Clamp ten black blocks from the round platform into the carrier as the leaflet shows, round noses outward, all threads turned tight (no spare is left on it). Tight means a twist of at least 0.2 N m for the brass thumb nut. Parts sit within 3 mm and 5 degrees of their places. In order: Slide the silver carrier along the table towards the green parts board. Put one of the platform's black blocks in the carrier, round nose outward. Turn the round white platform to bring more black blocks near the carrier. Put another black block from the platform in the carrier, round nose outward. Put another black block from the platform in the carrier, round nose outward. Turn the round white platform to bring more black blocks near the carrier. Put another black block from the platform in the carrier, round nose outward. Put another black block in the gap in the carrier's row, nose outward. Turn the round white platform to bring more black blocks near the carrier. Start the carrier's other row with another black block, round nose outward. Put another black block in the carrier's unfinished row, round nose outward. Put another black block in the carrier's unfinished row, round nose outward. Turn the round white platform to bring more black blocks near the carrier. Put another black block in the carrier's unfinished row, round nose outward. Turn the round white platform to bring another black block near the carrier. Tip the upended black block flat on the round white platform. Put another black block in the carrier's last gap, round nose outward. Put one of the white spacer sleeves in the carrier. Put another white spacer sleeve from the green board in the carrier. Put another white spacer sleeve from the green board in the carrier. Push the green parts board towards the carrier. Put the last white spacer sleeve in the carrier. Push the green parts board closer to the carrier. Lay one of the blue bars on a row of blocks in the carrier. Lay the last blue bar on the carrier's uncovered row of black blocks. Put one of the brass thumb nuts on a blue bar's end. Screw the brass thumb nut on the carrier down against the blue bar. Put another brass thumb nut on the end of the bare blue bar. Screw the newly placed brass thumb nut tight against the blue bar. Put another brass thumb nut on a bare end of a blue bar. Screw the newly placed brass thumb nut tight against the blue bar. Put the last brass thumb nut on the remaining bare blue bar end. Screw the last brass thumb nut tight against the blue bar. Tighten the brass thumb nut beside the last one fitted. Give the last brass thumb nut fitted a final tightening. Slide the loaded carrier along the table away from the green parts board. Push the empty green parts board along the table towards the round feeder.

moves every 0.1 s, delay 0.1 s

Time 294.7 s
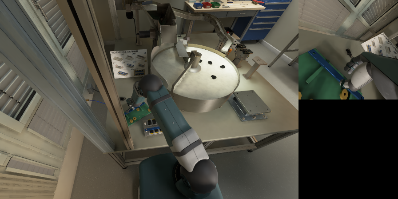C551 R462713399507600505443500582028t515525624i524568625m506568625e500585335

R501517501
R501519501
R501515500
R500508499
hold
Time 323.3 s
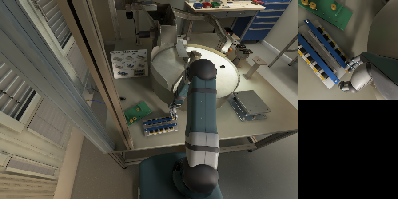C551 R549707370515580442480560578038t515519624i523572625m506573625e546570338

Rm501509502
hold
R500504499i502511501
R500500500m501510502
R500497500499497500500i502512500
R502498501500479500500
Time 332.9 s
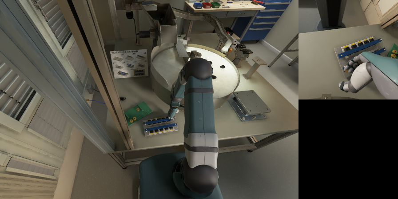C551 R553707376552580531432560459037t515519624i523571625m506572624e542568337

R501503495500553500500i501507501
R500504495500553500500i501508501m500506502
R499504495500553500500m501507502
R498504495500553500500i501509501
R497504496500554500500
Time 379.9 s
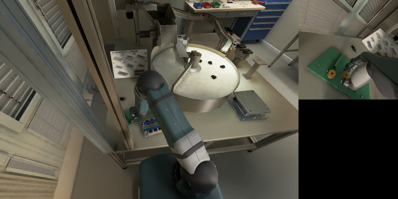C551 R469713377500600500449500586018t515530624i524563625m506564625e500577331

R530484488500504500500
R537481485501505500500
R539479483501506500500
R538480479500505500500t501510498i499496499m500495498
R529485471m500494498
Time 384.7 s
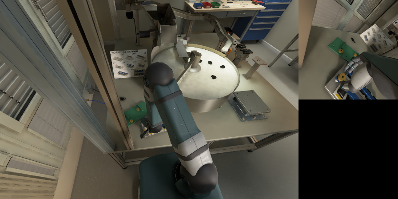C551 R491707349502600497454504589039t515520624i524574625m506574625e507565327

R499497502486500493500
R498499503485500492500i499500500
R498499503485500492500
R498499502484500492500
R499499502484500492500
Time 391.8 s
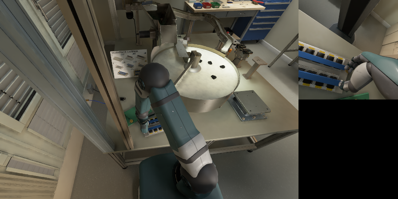C551 R494707353512580558484560421037t515519624i523571625m507571625e502564324

R503504498501558500500m500506501
R503504498501558500500i501506500
R502504497501559500500i501507500m499507501
R501504497501560500500i501507501m499507502
R500504497500559500500
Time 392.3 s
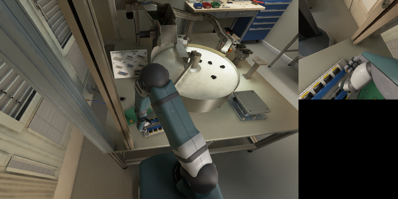C551 R496707350557580520425560473038t515520624i524573625m507572624e503565325

R499505497500560500500m499507502
R498505497500560500500i500507501
R498505498500560500500m499507502
R498505499500560500500i500508501m499508502
R497505500500559500500i501509501
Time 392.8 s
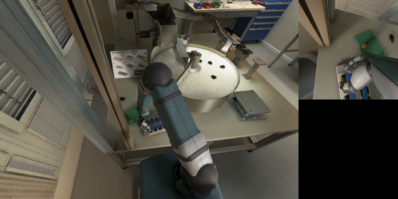C551 R494707345545580460440560553038t515520624i524572625m507573625e505565327

R497504500499559500500
R497504501499559500500i501510501m499509502
R497504502499558500500
R497504502499558500500i501511501m499510503
R498504503499558500500i501511501
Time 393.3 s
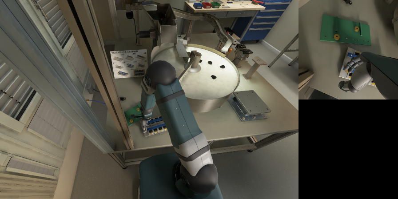C551 R490707345488580442516560579038t515520624i523572625m506573625e508564327

R498504503499556500500i501512501
R499505503499556500500m500511503
R500505504499556500500i502512501
R500505504499555500500
R501505504499554500500m500512502
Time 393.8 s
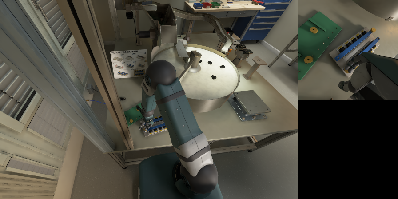C551 R487707348443580480575560528038t515520624i523573625m506573625e508563326

R501505504499551500500i502513501
R501505502500533500500
R500505501500513500500m501512502
hold
Ri503513500m501512502
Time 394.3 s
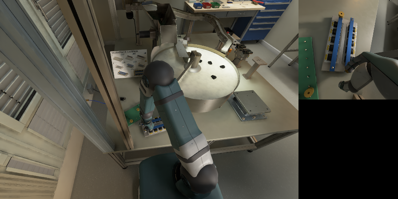C551 R488707351443580519576560475039t515520624i523573625m506574625e506563325

hold
R500501501
R500497501500497500500i503513501
R499498500500479500500
R499500497500459500500
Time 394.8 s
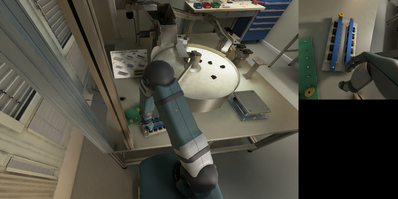C551 R487706351443580518576560476044t515520624i525579625m506579626e506562324

R500501496501449501500i501505501m501503501
R500502496501447501500i500502500m501501500
R500502497500446500500i500500501m500499500
R500503496500446500500i500499500m500498499
R501502496500445500500i500498500m500496499
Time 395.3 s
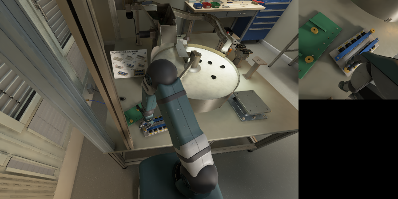C551 R487705347449580468568560542047t515519624i525582626m507582627e508562325

R502502496500445500500i500497499m500495499
R503501497500444500500m500495499
R504501497500443500500i499497500
R505500499500443500500i499497500m499498500
R506500500500443500500i499497500
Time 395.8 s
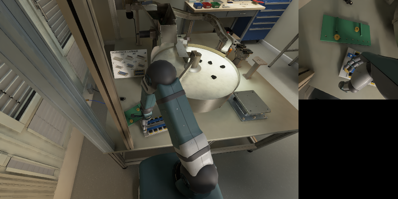C551 R491706344501580440499560580042t515519624i525577625m507576625e508563326

R505500501500443500500
R504500502500442500500
R504500503500442500500
R504500504500442500500
R503500504500442500500
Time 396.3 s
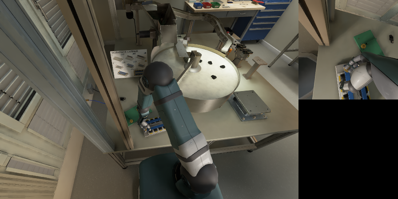C551 R495706346553580471430560539040t515519624i524575625m506575626e505564326

R502500504500442500500
R501500505500442500500
R500500505500443500500
R498500505500443500500
R498500504500443500500
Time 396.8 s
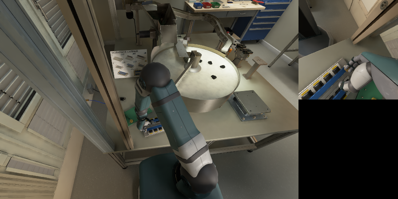C551 R496706351551580532432560458040t515519624i524575625m506575626e503564324

R497500503500444500500
R496500503500445500500
R496500502500445500500
R496501501500449500500
R498504500500467500500
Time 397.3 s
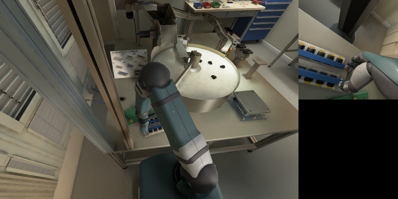C551 R492706354499580560501560420040t515519624i524575625m506575626e503562323

R500507499500491500500
R502506499500520500500
R503504500500543500500m501502500
R504503500500554500500i501504501m501503501
R504503499500556500500m501504501
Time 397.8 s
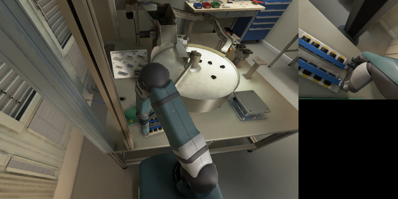C551 R493707353500580560500560420037t515519624i523571625m506572624e502564324

R504503498501557500500i501505500
R504504498501558500500i501506500m500504501
R503504497500559500500m500505502
R502503497500559500500i500506501
R501503496500559500500m500506502
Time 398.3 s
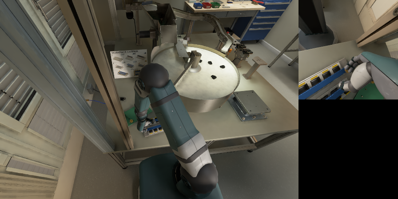C551 R496707351552580531432560458038t515520624i524572625m507572624e502565325

R501504496500559500500i500506501
R499504497500560500500i501506501m500506502
R499504497500560500500i501507501
R498504498500560500500
R497504498500560500500
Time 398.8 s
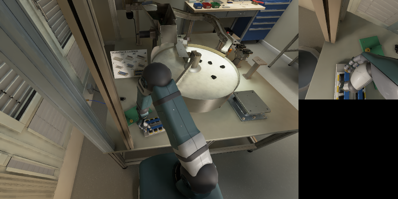C551 R495707346552580471430560539038t515520624i524573625m507573625e505565327

R497504499500559500500i500508501m499507502
R497504500499559500500m499507503
R497504501499559500500i500509501
R497504501499559500500m499508503
R497504502499558500500i501510501
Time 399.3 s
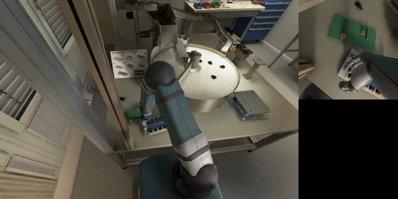C551 R491707345500580440500560580038t515520624i523573625m507572625e508564327

R498504502499557500500m499509502
R499504503499556500500
R499504503499556500500m499510502
R499504504499556500500i502511501
R500504504499555500500m499511502
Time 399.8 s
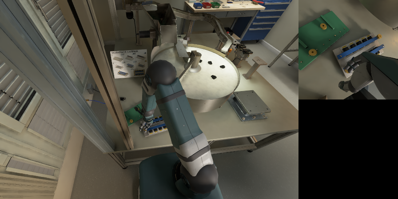C551 R487707347449580469568560543038t515520624i523573625m506572625e508563326

R501504504499554500500
R501505503499551500500
R501505502500533500500m500511502
R500505501500513500500i503511501
hold
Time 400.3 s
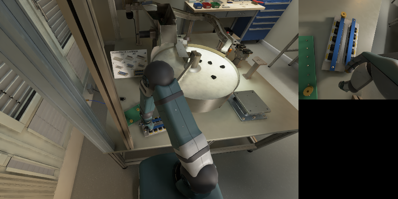C551 R488707351442580518576560477039t515520624i523574625m506573625e506563325

Rm500511502
R500504500500501500500
R499501501
R499497501500497500500i503512501m500511502
R499498499500479500500
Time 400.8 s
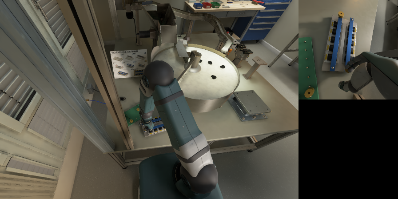C551 R487706351443580519576560475042t515520624i524576626m506577626e506562324

R499500497500459500500i502507501m501506501
R500501496500449500500i501504500m501503500
R500502496501447500500i500502500m501501500
R500503496501446501500i499500500m500498499
R500502496500446500500i499499500m500497499
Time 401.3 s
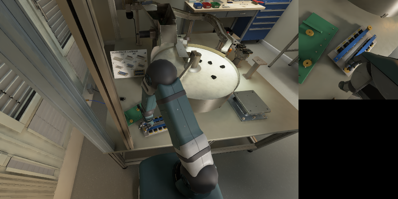C551 R487706348446580473571560536047t515519624i525581626m507582627e508562325

R501502496500446500500i499498500m500496499
R502502496500445500500i500497500m500495499
R504501497500444500500i500497500m500495499
R504500497500443500500i500497500m500497500
R504500499500443500500
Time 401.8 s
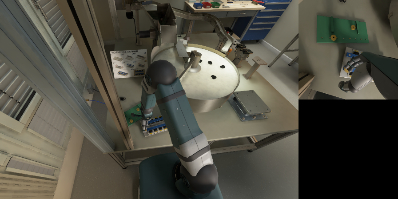C551 R491706345494580440508560579042t515519624i524577626m507575625e508563326

R505500500500443500500i499498499
R505500501500443500500
R505500502500442500500
R504500503500442500500
R504500503500442500500
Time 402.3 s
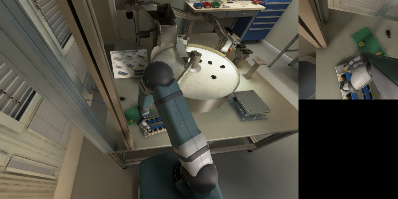C551 R495706346549580466435560546040t515519624i523574625m507575626e506564326

R503500504500442500500
R502500505500442500500
R501500505500442500500
R500500505500442500500
R498500504500443500500
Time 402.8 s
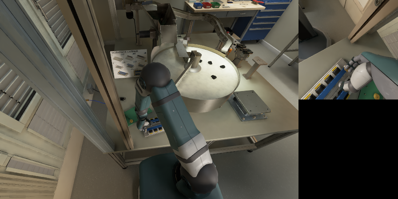C551 R496706351554580527428560465040t515519624i523574625m507575626e503564324

R498500504500443500500
R497500504500444500500
R496500504500445500500
R496500502500445500500
R496501501500449500500
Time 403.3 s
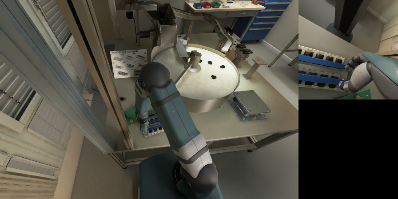C551 R493706354505580560493560421040t515519624i523574625m507575626e503563323

R498504500500468500500
R500507499500491500500
R502506498500520500500
R503504499500543500500
R504504499500554500500i501503501
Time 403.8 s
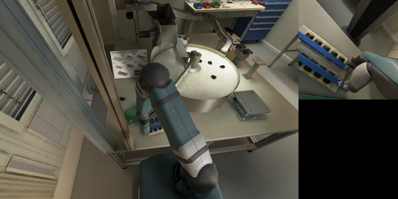C551 R492708354494580560508560420037t515519624i523572625m507571625e502564324

R504503499500556500500i501504501m500505501
R504503499501557500500
R503504498501558500500i501505501m500506501
R503504497501559500500
R502504497500559500500i501506501m499506502
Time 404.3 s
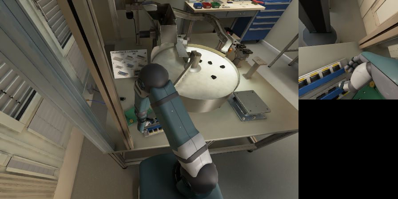C551 R496707351548580536437560451037t515520624i523572625m507572624e502565324

R501504497500559500500m499506502
R501504497500559500500i502507501m499506502
R500504497500559500500
R499504497500560500500i501508501m499507502
R498504497500560500500i501508501
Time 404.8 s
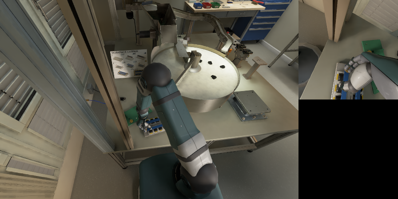C551 R496707347555580476427560531038t515520624i524572625m507573624e504565326

R497504498500560500500
R497504499500560500500i501509501
R497504500499559500500m499508503
R496504501499558500500i501510501
R497504502499558500500
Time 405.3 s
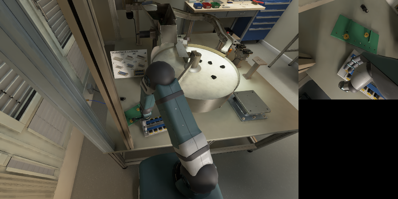C551 R491707344506580441491560580038t515520624i524572625m506573625e507565327

R497504502499558500500i501511501m499509503
R498504503499557500500
R498504503499556500500i501512501m499510502
R499504503499556500500
R500505504499556500500m500511502
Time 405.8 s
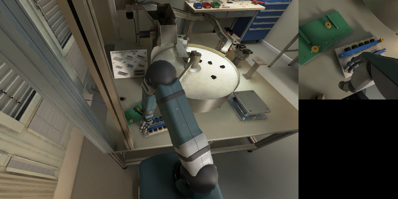C551 R488707347452580464563560549038t515520624i523573625m506573625e508564327

R500505504499555500500i501512501
R501505504499555500500
R501505504499551500500m501511502
R501505502500533500500i502513500m501512502
hold
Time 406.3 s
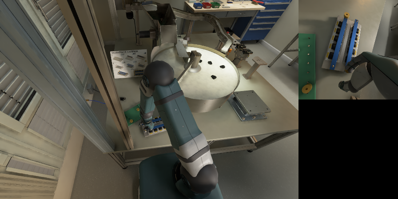C551 R488707351442580516577560479039t515520624i523573625m506573625e506563325

Ri502513500
Ri502513501m502512502
R500504500
R500501501500501500500
R500498501500497500500
R500498500500479500500
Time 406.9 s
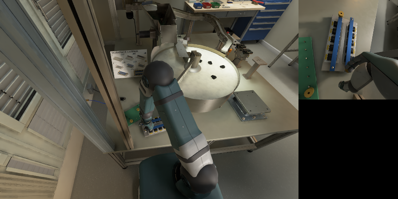C551 R488707351443580519576560475041t515520624i524575625m506575626e506563325

R500500498500459500500
R500501496500449500500i501506500m501504500
R500502496500447500500i501503500m500502500
R500502496501446500500i501501500m500499500
R500502496501446501500i501500500m500498500
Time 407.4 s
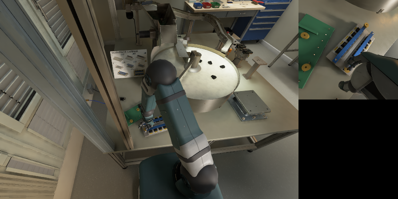C551 R487706348444580478575560528047t515519624i524582626m508582626e508562325

R501502496500445500500i501498501m500497500
R502502496500445500500i500497500m499495499
R503502497500444500500i500497500m499495499
R504501497500443500500i499497500m499496499
R505500499500443500500i499497500
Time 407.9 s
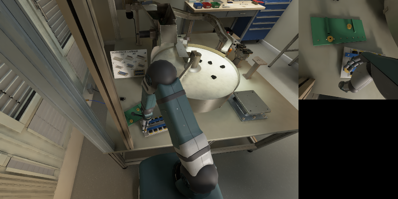C551 R490706345488580441516560578043t515519624i525578626m507577626e508563326

R505500500500443500500
R505500501500443500500
R505500502500442500500
R504500503500442500500
R504500504500442500500
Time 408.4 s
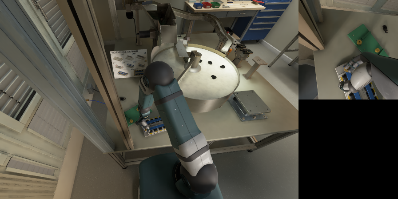C551 R495706345545580461440560553041t515519624i524575626m506575625e506564326

R503500504500442500500
R502500504500442500500
R500500505500442500500
R500500505500442500500
R499500505500443500500
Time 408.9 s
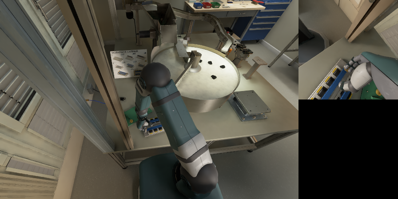C551 R496706350556580521425560473041t515519624i524575626m506575625e503564324

R498500504500444500500
R497500503500444500500
R496500503500444500500
R496500502500445500500
R496501502500449500500
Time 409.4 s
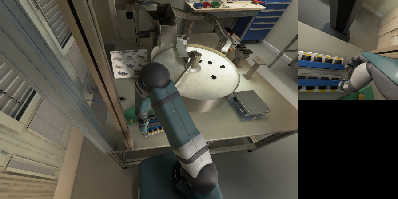C551 R493706354511580559485560422040t515519624i524575626m506575625e503563323

R498504501500468500500
R500507499500492500500
R502506498500520500500
R503505499500542500500
R503504499500553500500
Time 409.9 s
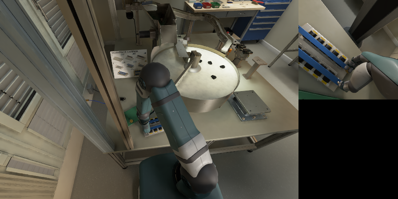C551 R492708354489580559514560421037t515519624i523571625m506572624e502564324

R504503499500557500500i501505500m500504501
R503503499501558500500i501506500m500505501
R503504498501558500500m500505502
R502504497501558500500i500506501m500505502
R502504497501559500500m500506502
